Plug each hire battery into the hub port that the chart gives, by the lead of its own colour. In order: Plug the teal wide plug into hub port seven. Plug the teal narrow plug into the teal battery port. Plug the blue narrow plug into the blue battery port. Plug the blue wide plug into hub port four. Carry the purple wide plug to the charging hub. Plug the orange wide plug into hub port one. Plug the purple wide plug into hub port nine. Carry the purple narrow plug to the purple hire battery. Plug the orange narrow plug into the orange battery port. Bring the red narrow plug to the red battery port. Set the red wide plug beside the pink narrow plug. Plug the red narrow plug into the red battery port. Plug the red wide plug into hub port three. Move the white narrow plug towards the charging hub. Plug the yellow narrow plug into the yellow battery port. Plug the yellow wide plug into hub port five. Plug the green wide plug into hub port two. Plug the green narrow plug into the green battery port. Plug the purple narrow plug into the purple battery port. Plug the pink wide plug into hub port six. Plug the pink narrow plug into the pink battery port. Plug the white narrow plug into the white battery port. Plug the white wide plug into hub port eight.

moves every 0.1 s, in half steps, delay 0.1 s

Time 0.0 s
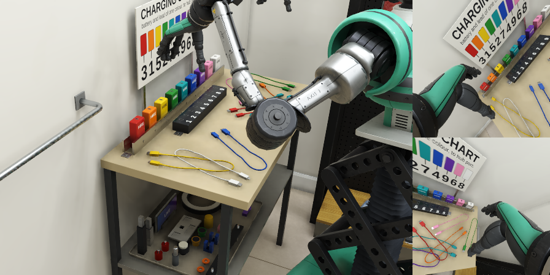C530 R561606649500600500428500570096t515488623i521606624m504606625r487607622l472604602e651589665 L492620552499600500572501430096t515512623i521394624m504394625r487393622l472396602e541626478

hold
R502492499 L502492499
R502476499e506470495 L502476499e502480499
R501458497501500502500e511446490 L502458499501500502500e505460497
R503444496e512434488 L501446497e505446496
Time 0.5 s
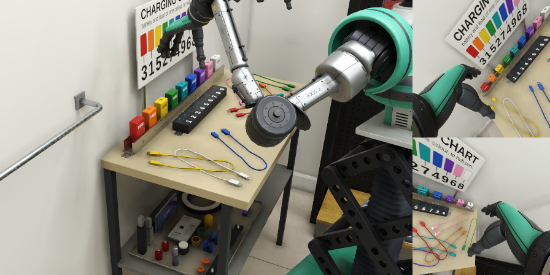C530 R561603649500600500428500570096t515488623i521606624m504606625r487607622l472604602e652587664 L492617552499600501572501430096t515512623i521394624m504394625r487393622l472396602e541625478

R504448498e508442489 L504448498e501446497
R501456502e506450490 L500456500e502452499
R496462502e506452490 L499462503e504454498
R496472502499500498500e505458493 L497472504499500498500e505460497
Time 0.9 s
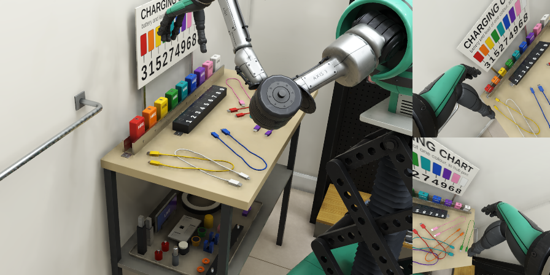C530 R562593649499600500428499570096t515488623i521606624m504606625r487607622l472604602e654574662 L493607552498600501572502430096t515512623i521394624m504394625r487393622l472396602e541613477

Re506470495 Le507472497
hold
R501504502
hold
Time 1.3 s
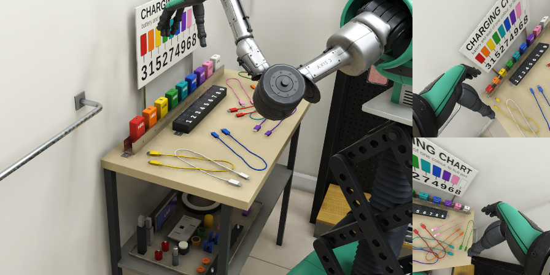C530 R561590649500600500428500570096t515488623i521606624m504606625r487607622l472604602e655568661 L492603552499600500572501430096t515512623i521394624m504394625r487393622l472396602e543607477

hold
hold
Rm500497500
Ri498500500m500480498r500487501l500497502
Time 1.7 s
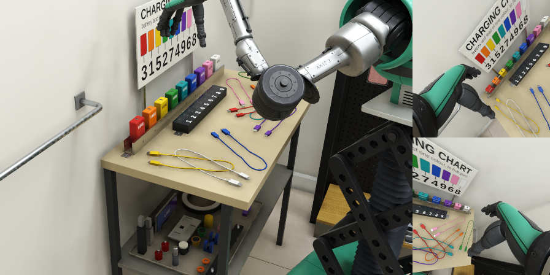C530 R561590649500600500428500570096t515488623i521606624m504606625r487607622l472604602e655568661 L492603552499600500572501430096t515512623i521394624m504394625r487393622l472396602e543607477

Ri496500500m501453483r500460494l502476507
R500498500i495500500m502445459r502439468l506444494
Rm502462454r503450451l507440465
Ri498500500m501485468r502476457l504463454
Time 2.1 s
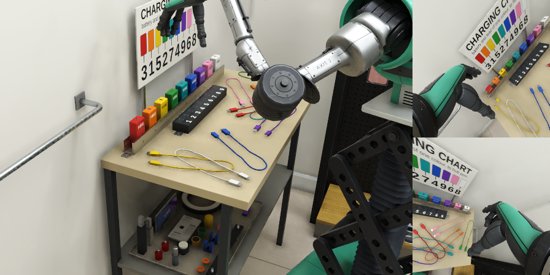C530 R561590649500600500428500570075t515488623i517605624m505550596r488551603l476560605e655568661 L492603552499600500572501430096t515512623i521394624m504394625r487393622l472396602e543607477

Rr501495479l501492468
Rl500501486
Rr500501495l501501494
R499500498498500501500
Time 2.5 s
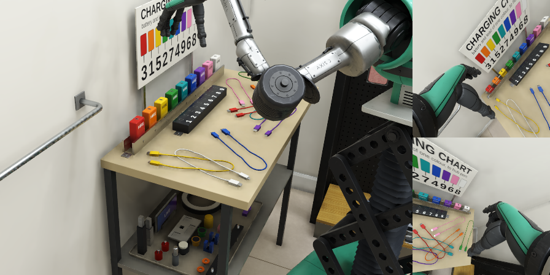C530 R561590649500600500428500570072t515488623i515605624m506543575r490539571l478539562e655568661 L492603552499600500572501430096t515512623i521394624m504394625r487393622l472396602e543607477

R497504493495498503500r500500498
R492510484488498503500r500500499
R487516473481496507500
R483522460474496510500e502518504
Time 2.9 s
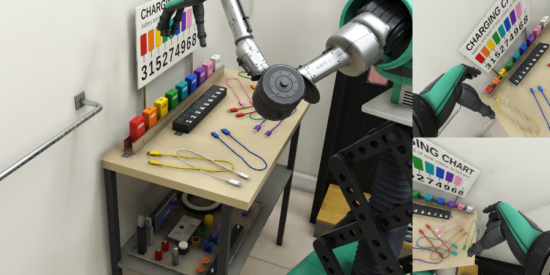C530 R560591647498600494428503569072t515488623i515606624m506543575r490540567l479539559e655569661 L492603552499600500572501430096t515512623i521394624m504394625r487393622l472396602e543607477

R480526450466494512500e502520504
R478528440458494514500e503532505
R477524429447496515500e503540505
R477518420437498517500e504542505
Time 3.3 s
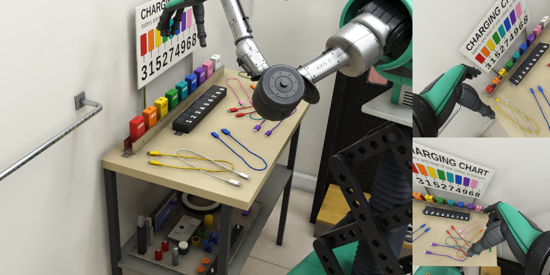C530 R555597634490594467424514564072t515488623i515606624m506543575r490540567l479539559e655574662 L492603552499600500572501430096t515512623i521394624m504394625r487393622l472396602e542607477

R476506414430502516500e506544504
R480496412421504516500e508552503
R481482416412508516500e512558501
R483464428402512514500e515562499
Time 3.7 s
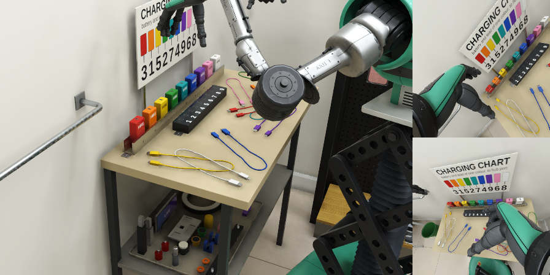C530 R550596614479563425422536552072t515488623i515606624m506543575r490540567l479539559e656583663 L492603552499600500572501430096t515512623i521394624m504394625r487393622l472396602e542607477

R486450443393516509500e518564496
R486440467386522504500e522568494
R487432500380526500500e527568491
R486436536374528497500e530572488
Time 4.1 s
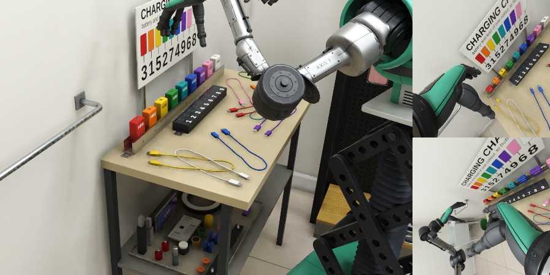C530 R546583603465493407425562523072t515488623i515606624m506543575r490540567l479539559e659596662 L492603552499600501572501430096t515512623i521394624m504394625r487393622l472396602e543607477

R486444571368532493500e532570484
R488466608363536488500e534570479
R492490644361538487500e537570475
R499520674358542486500
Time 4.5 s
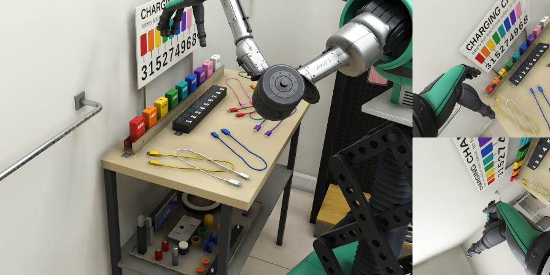C530 R542570623445426461429566476072t515488623i515606624m506543575r490540567l479539559e666610659 L492603552499600501572501430096t515512623i521394624m504394625r487393622l472396602e542607477

R513554692358546486500
R528580695364548486500e534558466
R542602684375548485500e530554466
R553618661386544484500e524546466
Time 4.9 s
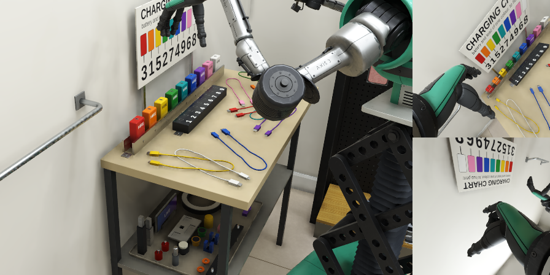C530 R546583666441441554421533449072t515488623i515606624m506543575r490540567l479539559e673623653 L492603552499600501572501430096t515512623i521394624m504394625r487393622l472396602e542607477

R561628635392540483500e520542468
R567630606398534483500e516536468
R570632575405528482500e516534468
R571626546409522482500e516530468
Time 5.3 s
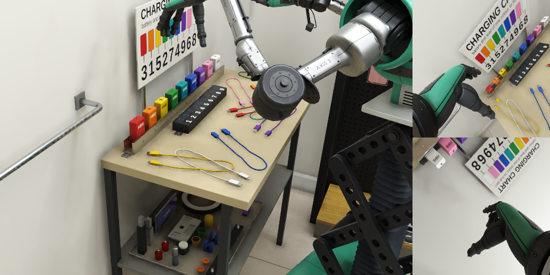C530 R559612693457506590410507457072t515488623i515606624m506543575r490540567l479539559e678631647 L492603552499600501572501430096t515512623i521394624m504394625r487393622l472396602e542607477

R572620521412514483500e516528470
R572608498415508485500e517526472
R571594481417504489500e518524473
R568576471421502494500e518520473
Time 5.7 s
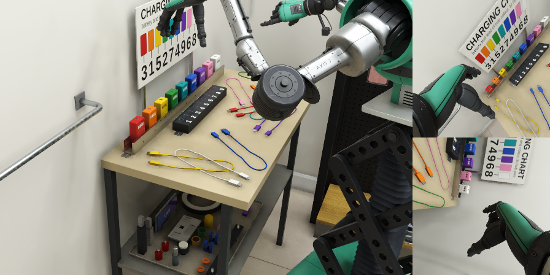C530 R573636696468558575407494465072t515488623i515606624m506543575r490540567l479539559e682637641 L492603552499600501572501430096t515512623i521394624m504394625r487393622l472396602e543607477

R567560468423502497500e519516475
R567544468425504501500e518514478
R566528470427506506500e519512480
R563514478431508509500e520510481
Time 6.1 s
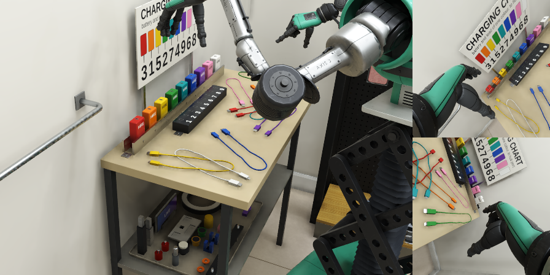C530 R588651688470590533406478474072t515488623i515606624m506543575r490540567l479539559e687641635 L492603552499600501572501430096t515512623i521394624m504394625r487393622l472396602e542607477

R563502487435510509500
R561496493441512511500
R557490499445512511500
R552488502452512510500
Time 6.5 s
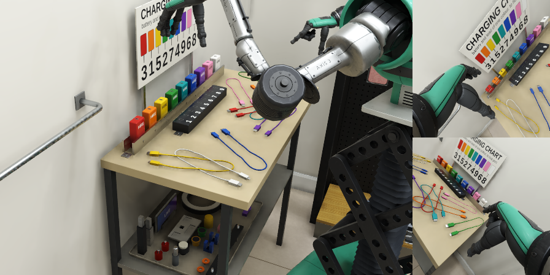C530 R602653682463592487408462498072t515488623i515606624m506543575r490540567l479539559e691643631 L492603552499600501572501430096t515512623i521394624m504394625r487393622l472396602e542607477

R545486505458512509500
R538488506466510508500
R531488505472508507500
R523490502480506505500
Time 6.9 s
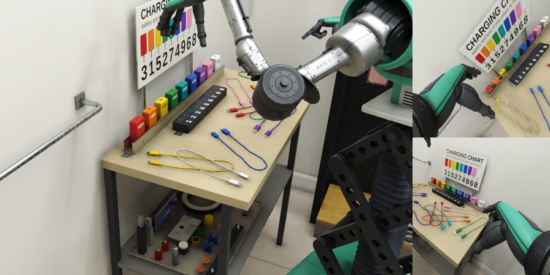C530 R611649683454582465411458517072t515488623i515606624m506543575r490540567l479539559e694643629 L492603552499600501572501430096t515512623i521394624m504394625r487393622l472396602e542607477

R513494500489502501500
R505498502496500500500
hold
hold
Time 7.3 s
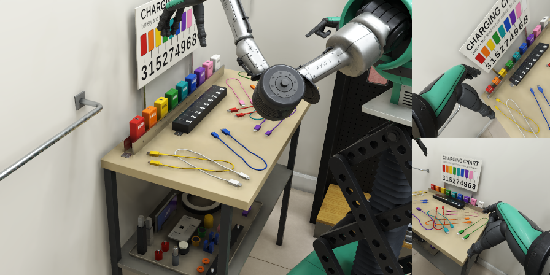C530 R614648683453578460412458522072t515488623i515606624m506543575r490540567l479539559e695643628 L492603552499600500572501430096t515512623i521394624m504394625r487393622l472396602e542607477

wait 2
Li498500500m500512501r500507501l500501501
Li496500500m500543488r500533498l502518507
Li495500500m501558464r502561474l505549500
Lm502543455r502554453l507562474
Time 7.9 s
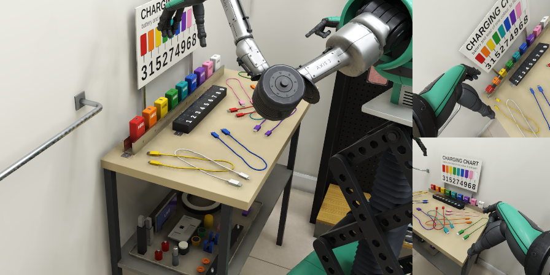C530 R614648683452578460412458522072t515488623i515606624m506543575r490540567l479539559e695643628 L492603552499600500572501430093t515512623i519394624m504412624r487406623l472401605e542607477

Li498500500m502519466r504529453l505542454
Lm501504486l503515462
Lm501502493
Lm500500495r500500494l501499493
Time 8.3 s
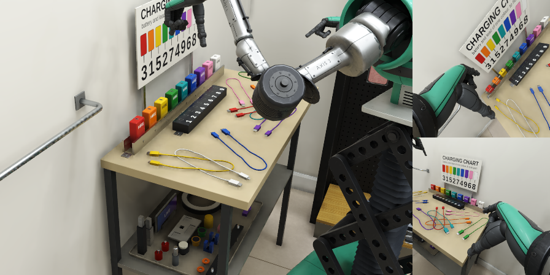C530 R614648683452578460412458522072t515488623i515606624m506543575r490540567l479539559e695643628 L492603552499600500572501430072t515512623i516395624m506456579r490460572l478462567e542607477

L501502502r500500498l501500498
L503514505503508496500m500500499r500500498l501500498
L506536517508520489500r500500499l500500499
L512560530514532482500e513552523
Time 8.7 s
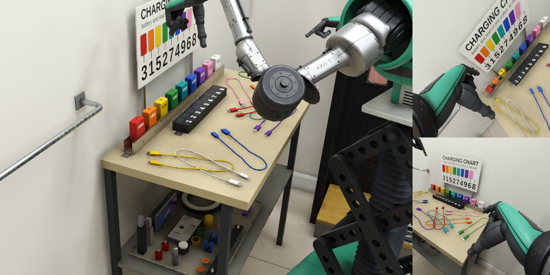C530 R614648683452578460412458522072t515488623i515606624m506543575r490540567l479539559e695643628 L493604553500600501570501429072t515512623i515394624m506456574r490460568l479461561e543608477

L519582540521542479500e523572533
L526598545531548476500e535584536
L533606546541548478500e549588536
L538606546546542480500e560588537
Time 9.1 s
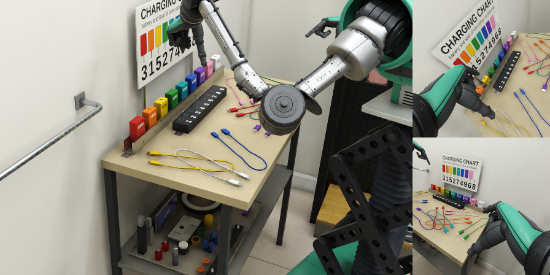C530 R614648683452578460412458522072t515488623i515606624m506543575r490540567l479539559e695643628 L497621561516598514547504412072t515512623i515394624m506456574r490460567l479461560e547622483

L540598541548532484500e565580538
L536588534546520489500
L530570525540512492500
L521550516529506495500
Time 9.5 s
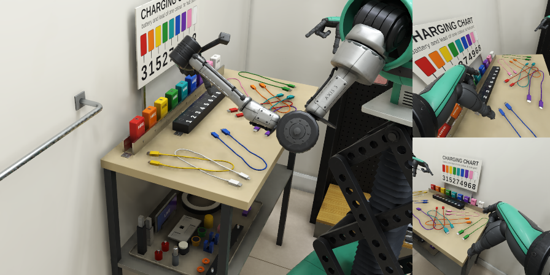C530 R614648683452578460412458522072t515488623i515606624m506543575r490540567l479539559e695644628 L505641571534586539527531409072t515512623i515394624m506456574r490460567l479461560e561639491

L512526507514502498500
L505510502
hold
L500500500500500500500
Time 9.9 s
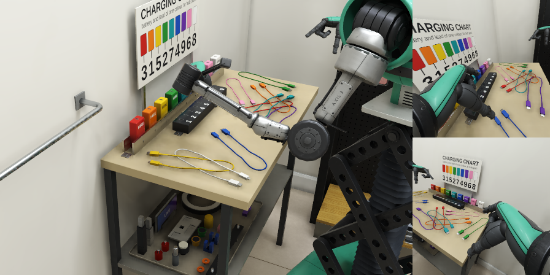C530 R614648683452578460412458522072t515488623i515606624m506543575r490540567l479539559e695643628 L509648573537579549526542413072t515512623i515394624m506456574r490460567l479461560e567643493

hold
B500500502
L500498500 B501500512
B503501529
B504502546
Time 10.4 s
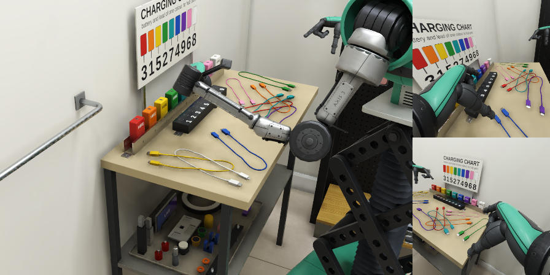C530 R611648682453578459412458520072t515488623i515606624m506543575r490540567l479539559e694643629 L508648570536579550528542414072t515512623i515394624m506456574r490460567l479461560e567643492

B505502558
B505502565
R499498498 B506502567
B505503563
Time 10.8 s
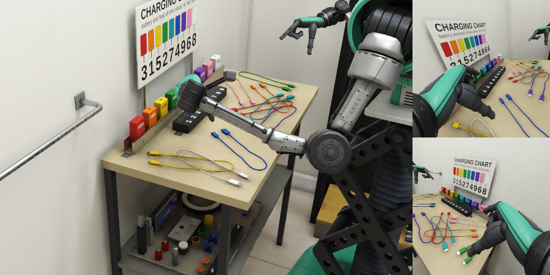C530 R585648675461578451409458504072t515488623i515606624m506543575r490540567l479539559e678644637 L504648547527579556542542420072t515512623i515394624m506456574r490460567l479461560e575643482

B505502553
B503501538
B502500521
hold
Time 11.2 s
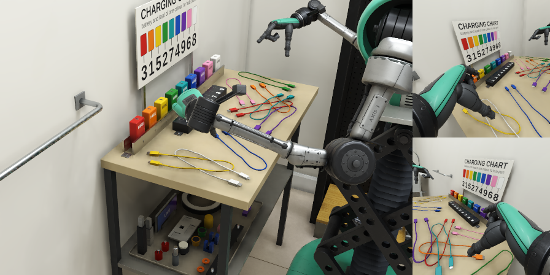C530 R566648666469578447410458491072t515488623i515606624m506543575r490540567l479539559e662643642 L503648528519579559553542427072t515512623i515394624m506456574r490460567l479461560e584643472

hold
hold
hold
hold
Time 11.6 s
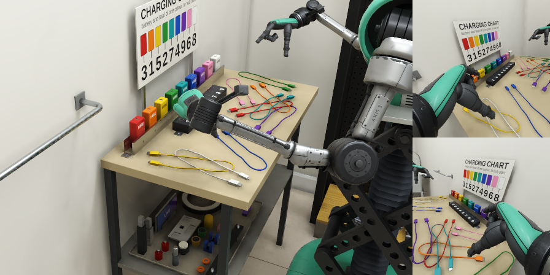C530 R566648666469578446410458491072t515488623i515606624m506543575r490540567l479539559e661643642 L504648528518579559553542427072t515512623i515394624m506456574r490460567l479461560e585643472

E490501
E467503
E441506
E429508
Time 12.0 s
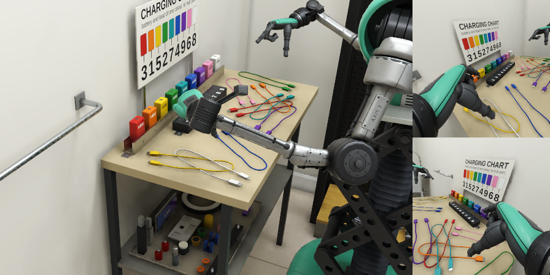C530 R566648666469578446410458491072t515488623i515606624m506543575r490540567l479539559e661644642 L504648528518579559553542427072t515512623i515394624m506456574r490460567l479461560e585643472

E439507
hold
hold
hold
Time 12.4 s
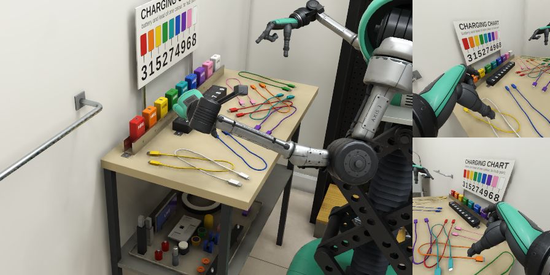C530 R566648666469578446410458491072t515488623i515606624m506543575r490540567l479539559e661644642 L504648528518579559553542427072t515512623i515394624m506456574r490460567l479461560e585643472

hold
hold
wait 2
R503502497504504498500t500505501i500495501 Lt500495501i500505501
R506504493509508496500t500511502i500490502 Lt500489502i500510502
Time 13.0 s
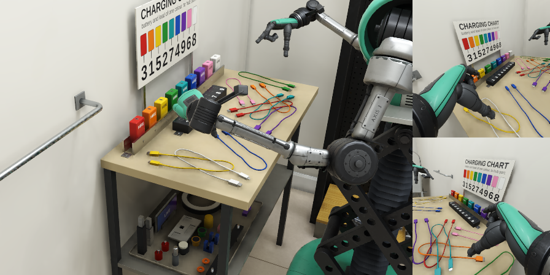C530 R566648666469578446410458491072t515488623i515606624m506543575r490540567l479539559e661644642 L504648528518579559553542427072t515512623i515394624m506456574r490460567l479461560e585643472

R508506490515516493500t500511501i500488501 Lt500489501i500512501
R511508486521522493500t500513500i500487500 Lt500487500i500513500
R513508481524526491500t500510500i500489500 Lt500490500i500511500
R515510480526526490500t500511500i500488500 Lt500489500i500512500
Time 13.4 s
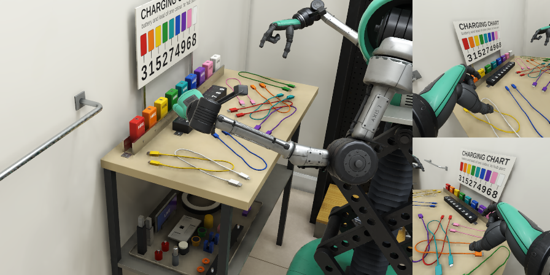C530 R567650664467585458407462497051t515501625i515591625m506543575r490540567l479539559e667645638 L504648528518579559553542427051t515499625i515409625m506456574r490460567l479461560e585643472

R513510481526528490500t500512500i500488500 Lt500488500i500512500
R512512479526528490500t500511500i500488500 Lt500489500i500512500
R512512479525526488500t500510500i500488500 Lt500490500i500512500
R512512479527526488500t500509500i500495500 Lt500491500i500505500
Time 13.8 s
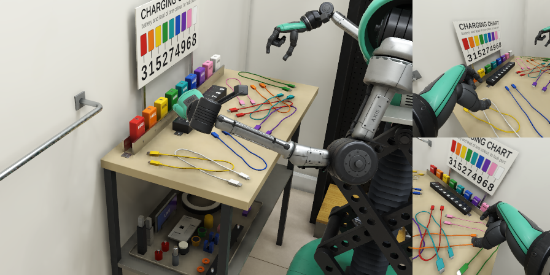C530 R570653661467593482406469509030t515515625i516576625m506543575r490540567l479539559e676646631 L504648528518579559553542427030t515485625i515424625m506456574r490460567l479461560e585643472

R511512480526526486500t500508500i500495500 Lt500491500i500505500
R511512480526526484500t501510498i501486497m500501499r500501498l500500499e504510465 Lt501490498i501514497m500500499r500499498l500500499
R511514482525524482500t500501500i499498500m500501500r500500499l500500501e496512467 Lt500499500i500502500m499500500r500500499
R511514482525524482500t500507498i500494498r500500499l500500501 Lt500493498i500506498m500500499
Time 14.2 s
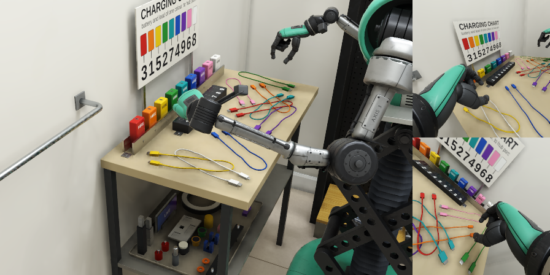C530 R573655657476597506406475522014t515526624i516566625m506543574r490540566l479539559e680648624 L504648528518579559553542427013t516474624i516434625m506457574r490460566l479461560e585643472

R511514482527524481500t499499501i499505501r500500501 Lt499502500i499495501m500500501
R511512482527526481500
R511514482526526479500
R509514481525524478500 Lt500501501
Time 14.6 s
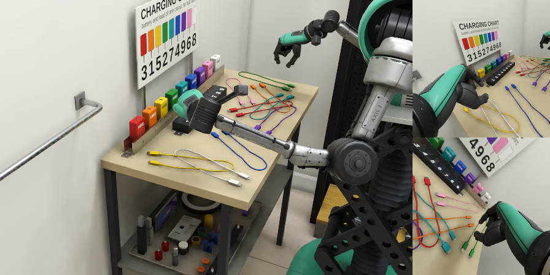C530 R576658655489596524407481533011t515528624i516565625m506544574r490540566l479539560e678650618 L504648528518579559553542427010t515471623i516436625m506456574r490460566l478461559e585643472

R510514482523522478500
R510514482522522477500 Li500499500
R510516482521522475500
R510516482521522473500
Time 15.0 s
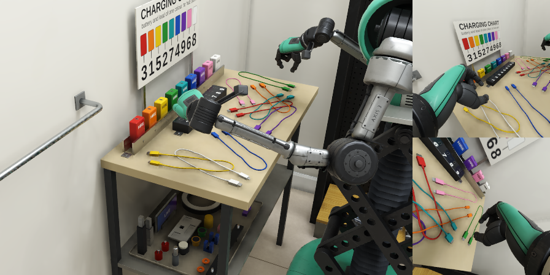C530 R579661651512590542413489548014t515527625i515567625m506544574r490540566l479539560e672652614 L504648528518579559553542427014t515474624i515433625m506456575r490460566l478461559e585643472

R510516482521522473500
R510516484521520475500
R509522485518518476500
R506530489515516480500
